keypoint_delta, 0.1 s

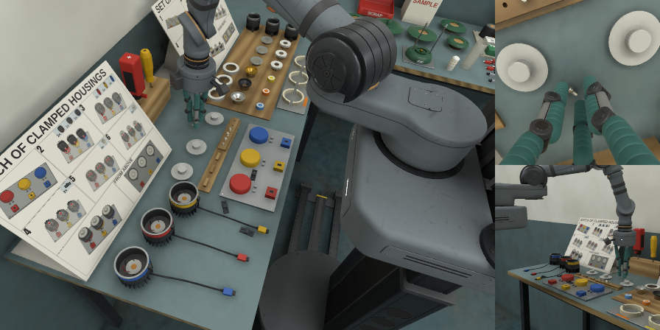R -88 688 711, -4 100 -2, 16 -1 -99, 21. Base. Camera 1521, 8 78 62, 99 -10 0

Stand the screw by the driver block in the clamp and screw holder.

R515499504484500488465496497
